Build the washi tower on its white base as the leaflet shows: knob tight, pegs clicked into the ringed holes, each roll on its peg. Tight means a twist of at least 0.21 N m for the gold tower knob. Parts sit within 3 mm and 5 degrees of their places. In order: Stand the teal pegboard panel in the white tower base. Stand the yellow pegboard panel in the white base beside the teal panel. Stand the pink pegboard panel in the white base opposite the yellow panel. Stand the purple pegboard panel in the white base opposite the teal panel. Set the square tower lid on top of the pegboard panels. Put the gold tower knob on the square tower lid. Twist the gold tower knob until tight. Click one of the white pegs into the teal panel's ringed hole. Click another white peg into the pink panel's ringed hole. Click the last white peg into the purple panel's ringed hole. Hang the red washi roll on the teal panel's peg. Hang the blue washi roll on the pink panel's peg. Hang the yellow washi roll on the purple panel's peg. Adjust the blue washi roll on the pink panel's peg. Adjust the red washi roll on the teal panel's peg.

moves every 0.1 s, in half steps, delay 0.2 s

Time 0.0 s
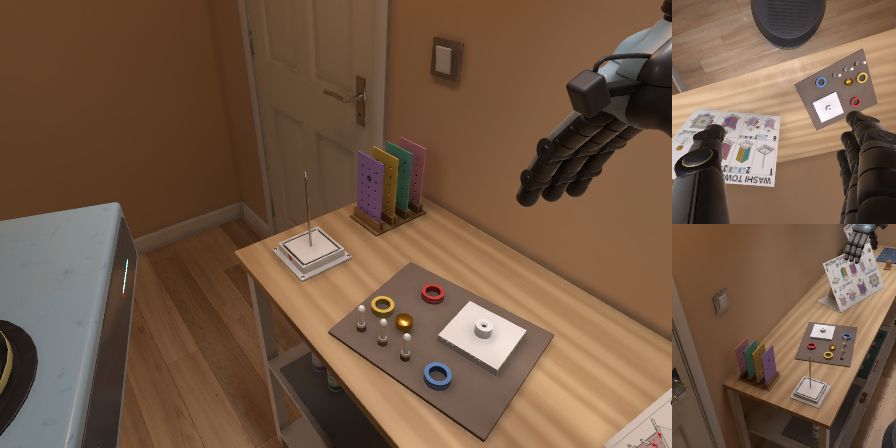C535 R564564330500600500470500595152t500408676i530590678m500590678r470590678e476425301

hold
B505500500
B517500500
B527500500
B527500500
B516500501
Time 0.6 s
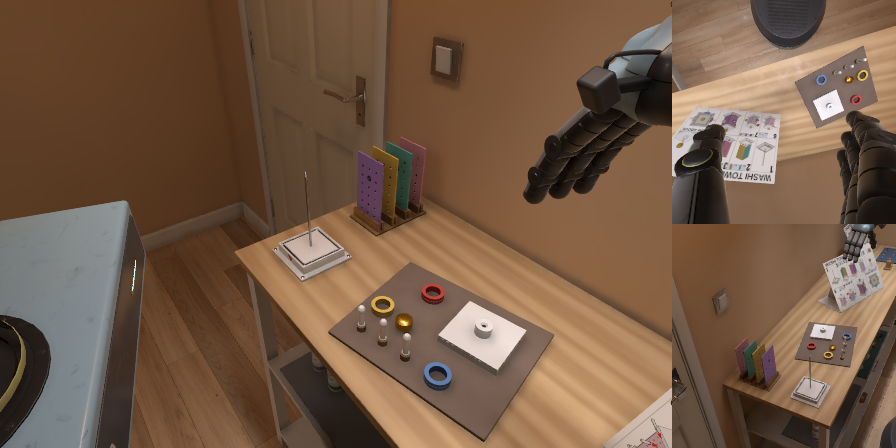C535 R568563332500600500470500595152t500408676i530590678m500590678r470590678e479425302

B505500507
B500500520
B500500537
R502502504 B500500551
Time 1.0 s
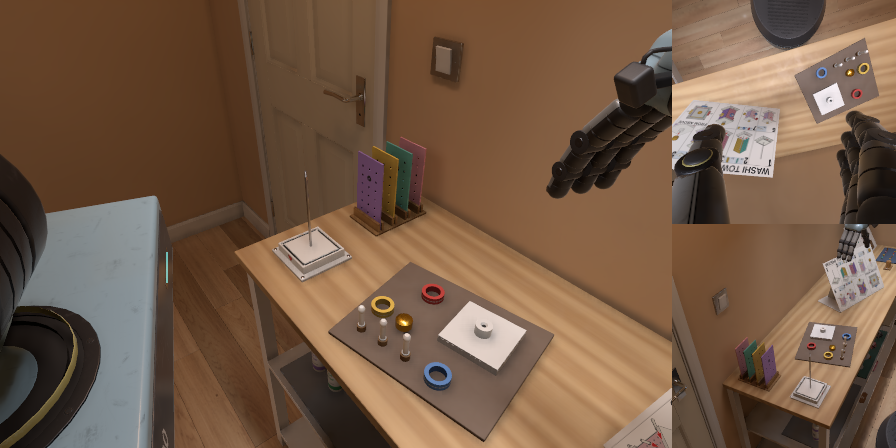C535 R573564335500600500469500595152t500408676i530590678m500590678r470590678e486425304

R499500504 B500500560
B500500564
R498500501 B500500563
B500500556
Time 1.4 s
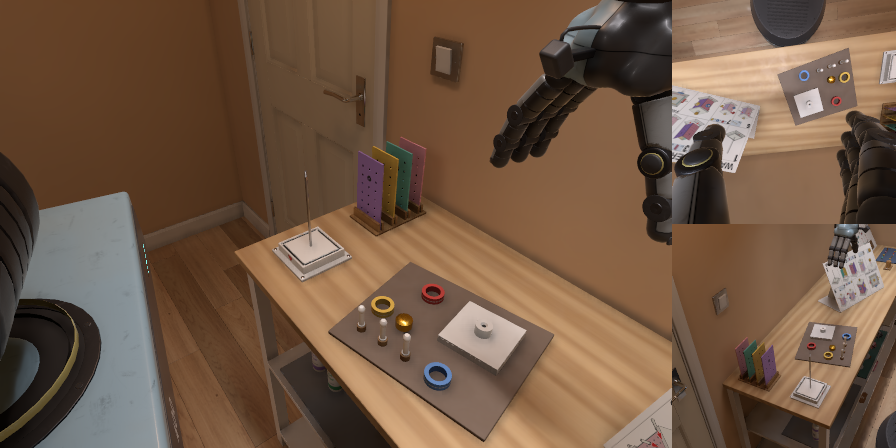C535 R564564358500600500455500589152t500408676i530590678m500590678r470590678e483425312

B500500544
R501498497 B500500528
R502500496
R504500495
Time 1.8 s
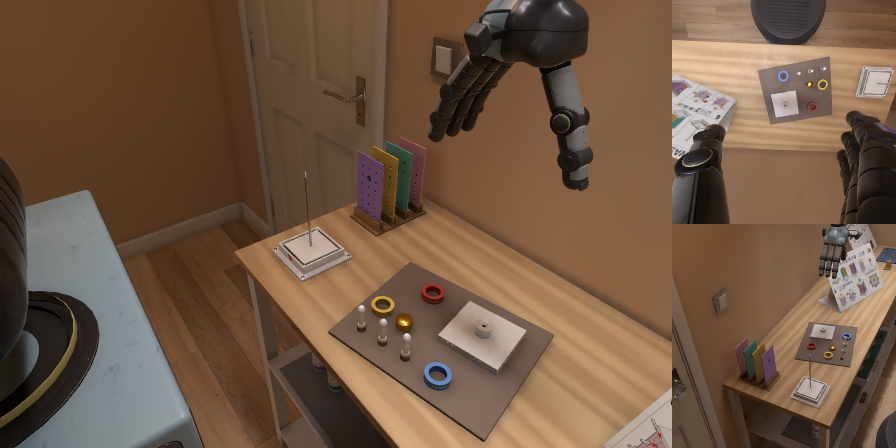C535 R551564378500600499442500581152t500408676i530590678m500590678r470590678e478425322

hold
hold
hold
R497506523500508500500t500502500i500498500m500498500r500498500
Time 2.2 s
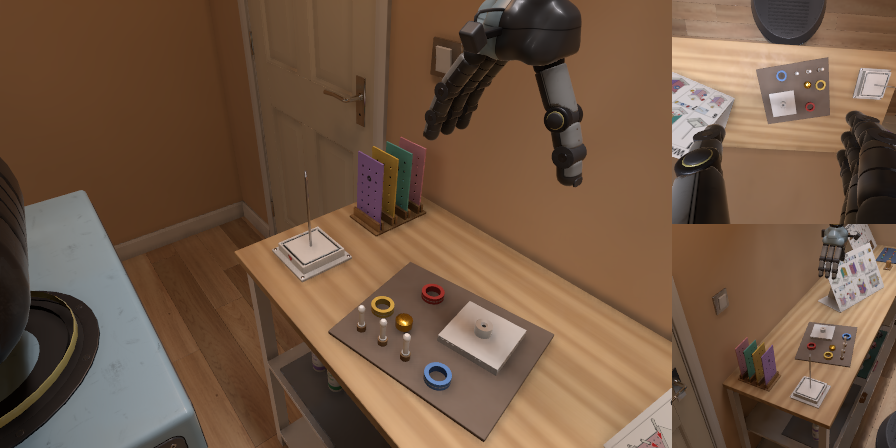C535 R551564379500600500441500581152t500408676i530590678m500590678r470590678e477425322

R493512548501520502500t500505500i500495500m500495500r500495500
R490520575503528501500t500508500i500492500m500492500r500492500
R489526592503534501500t500510500i500490500m500490500r500490500
R487526602503540501500t500510500i500489500m500489500r500489500
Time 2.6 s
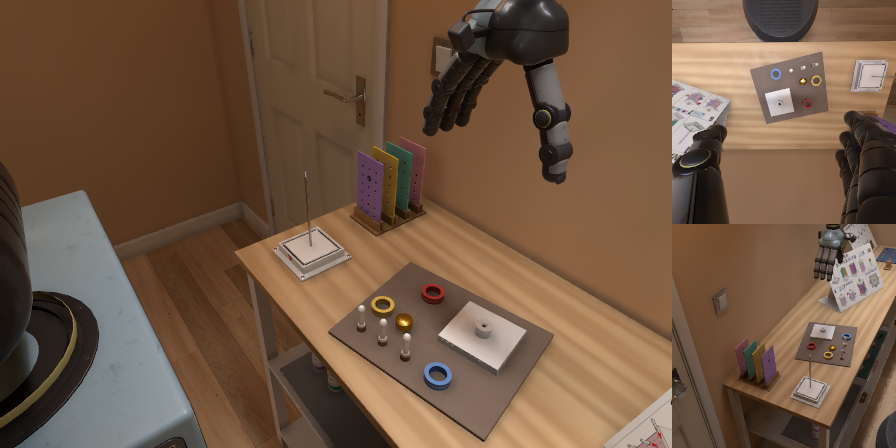C535 R550566385499600500449499586152t500411676i530586679m500586679r470586679e479426325

R486528607503542501500t500509499i500489499m500489499r500489499
R484528608504542500500t500507499i500490499m500490499r500490499
R483528610504542500500t500506499i500490499m500490499r500490499
R483528610504542500500t500506500i500490500m500490500r500490500
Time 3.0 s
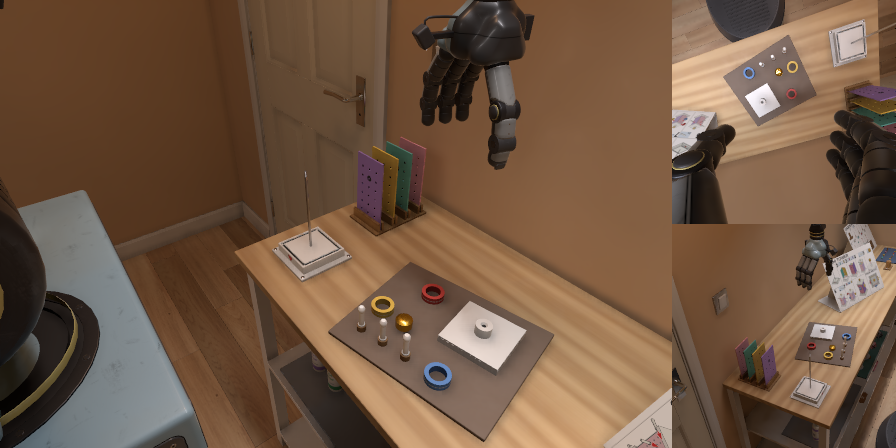C535 R547571407499600501476498597127t500422676i530573678m500573678r470573678e483431338

R484530608506542499500t500507500i500489500m500489500r500489500
R484528608506542499500t500509500i500488500m500488500r500488500
R484526608503542498500t500510500i500488500m500488500r500488500
R485528610503540498500t500510500i500488500m500488500r500488500e483546579
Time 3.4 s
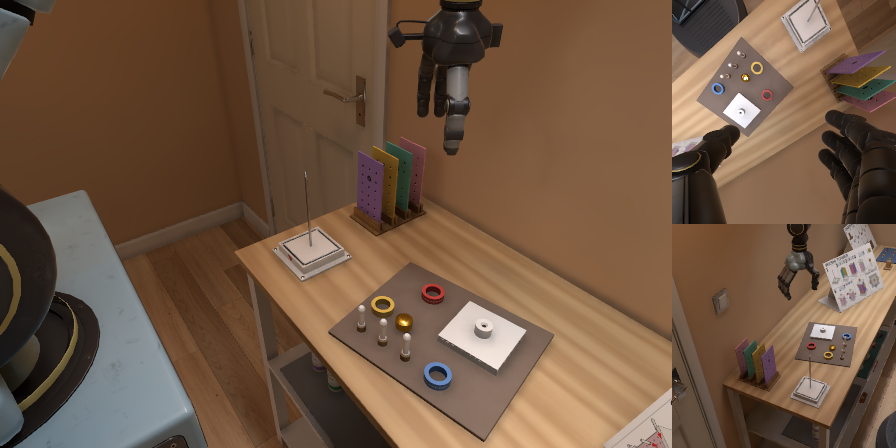C535 R543578431500600504508496600108t500429676i530561678m500561678r470561678e484439353

R484530611505540497500t500510500i500488501m500488501r500488501
R484528608505542497500t500510499i500488500m500488500r500488500
R484526608505542497500t500510500i500488500m500488500r500488500
R486528607505542497500t500510500i500488500m500488500r500488500
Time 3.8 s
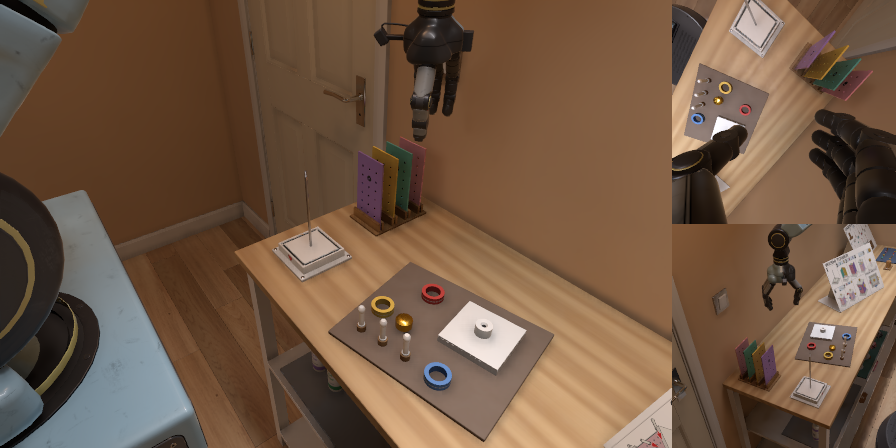C535 R540584454502600505538494592084t500439676i530547678m500547678r470547678e481449370

R486530607505542497500t500510500i500488500m500488500r500488500
R485528601503540498500t500511500i500488500m500488500r500488500
R487524593503536498500t500512500i500488500m500488500r500488500
R490520578503528498500t500512500i500488500m500488500r500488500
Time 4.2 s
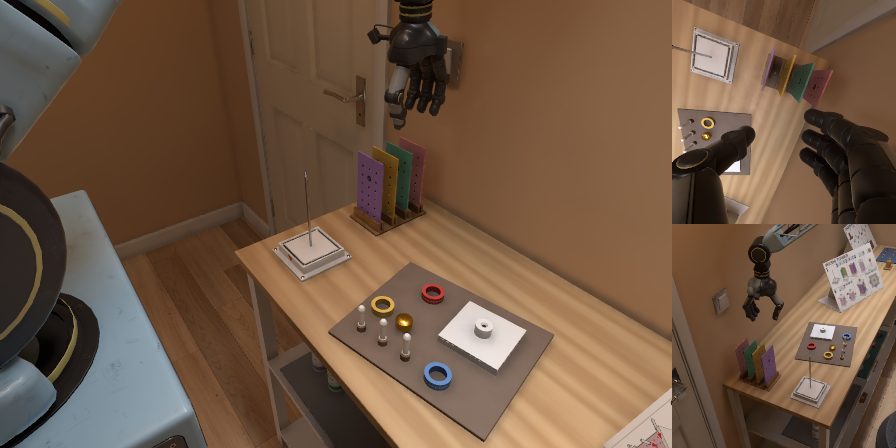C535 R537590477506600506565492576059t500450676i530533678m500533678r470533678e477463386

R493516560503522498500t500512500i500495500m500495500r500495500
R495510540503516498500t500512500i500495500m500495500r500495500
R498506524503510498500t500512500i500497500m500497500r500497500
R498502513502506499500t500512500
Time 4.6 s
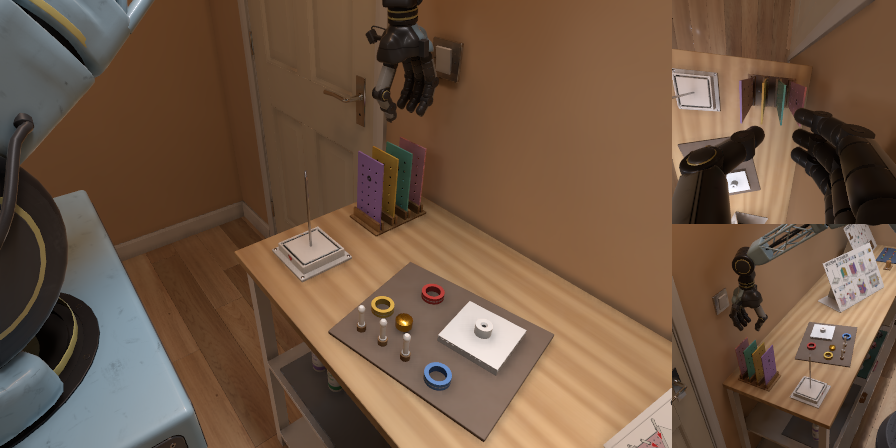C535 R534594492508600506579491561035t500463676i530522678m500522678r470522678e474476397

Rt500505500i500499500m500499500r500499500
Rt500505498i500496499m500496499r500496499
Rt500501500i500499500m500499500r500499500
Rt500504500
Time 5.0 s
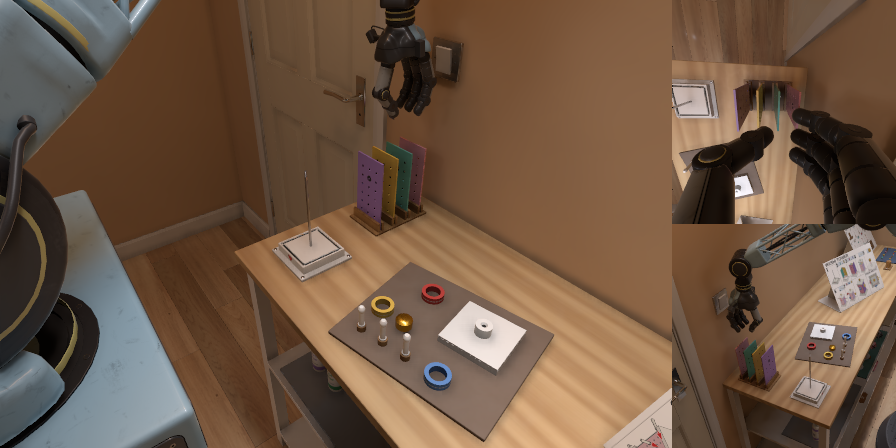C535 R534595495509599506581490558022t500474676i530519678m500519678r470519678e473480399

Ri500501500m500501500r500501500
R500504500t500504500
R500522500t500504498i500498499m500498499r500498499
R502546499498500501500t500501500i500501500m500501500r500501500
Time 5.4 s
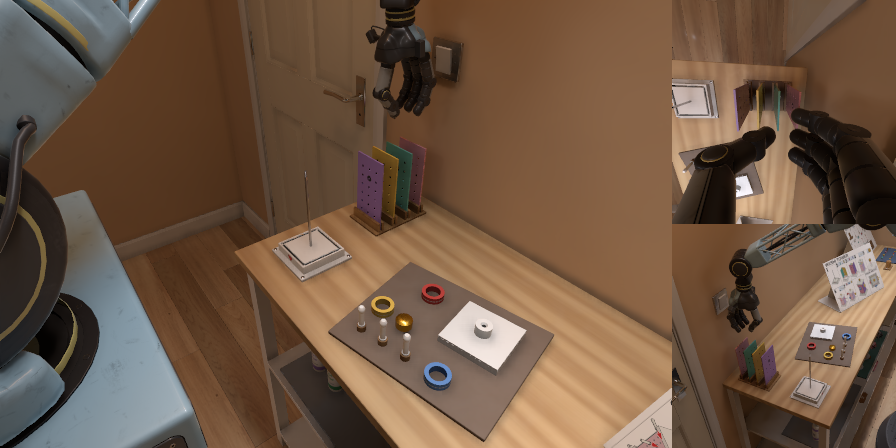C535 R534595495509599506581490558018t500477676i530518678m500518678r470518678e473479399

R499570498t500502500i500499500m500499500r500499500
R497582499499500503500t500505499i500498500m500498500r500498500
R497574499499500503500t500508497i500496499m500496499r500496499
R500560500t500499501i500501501m500501501r500501501
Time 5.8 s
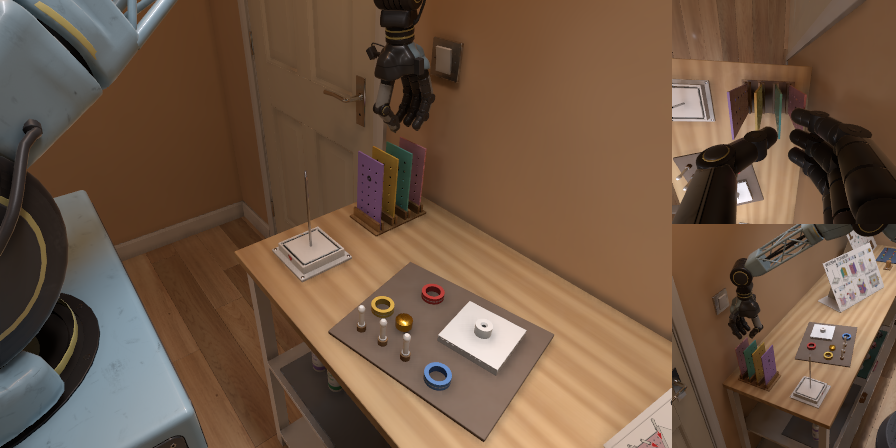C535 R534606495508600505581491558015t500479675i530518678m500518678r470518678e475484401

R500546500
R500536500i500503501m500503501r500503501
R502526499
R502518499
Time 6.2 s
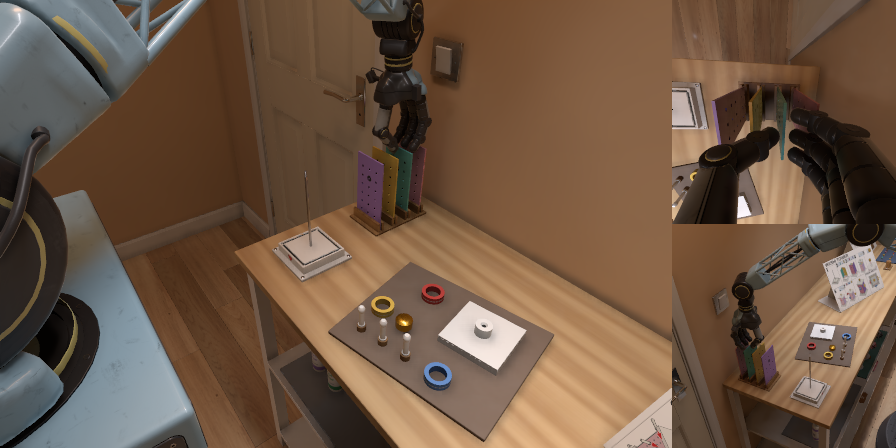C535 R533618495507600504581492558013t500481675i530517678m500517678r470517678e477492405

hold
hold
hold
Rt500504500i500496500m500496500r500496500
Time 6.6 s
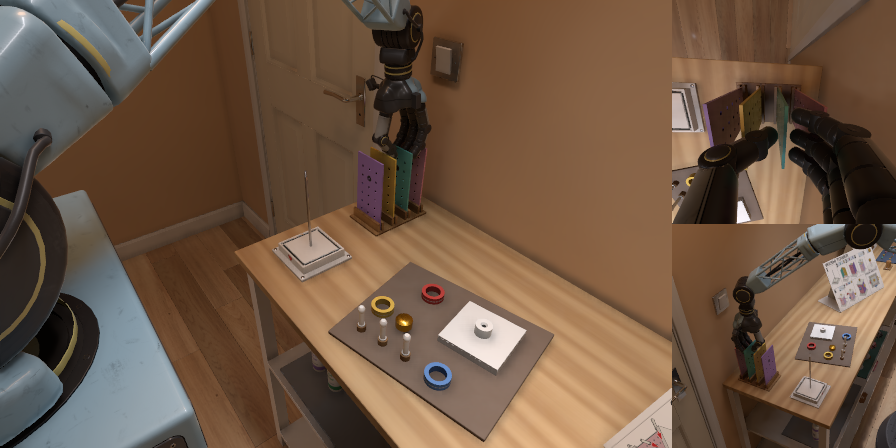C535 R534621495507600505581492558015t500480676i530518678m500518678r470518678e477494405

R500500500t500505500i500494500m500494500r500494500
Rt500505500
Rt500505500i500494500m500494500r500494500
Rt500505500i500494500m500494500r500494500
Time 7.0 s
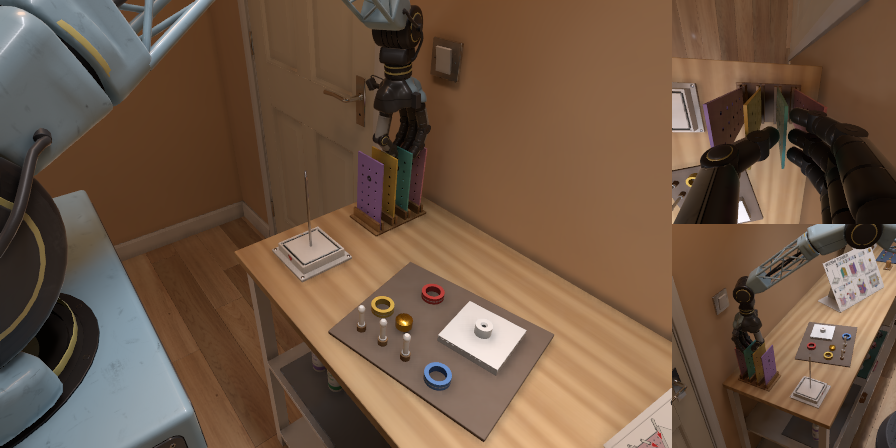C535 R534621495507600505581492558009t500483676i530515678m500515678r470515678e477494405

Rt500505500i500494500m500494500r500494500
Rt500501499i500499499m500499499r500499499
Rt500510495i500496497m500496497r500496497
Rt500519490i500492495m500491495r500491495
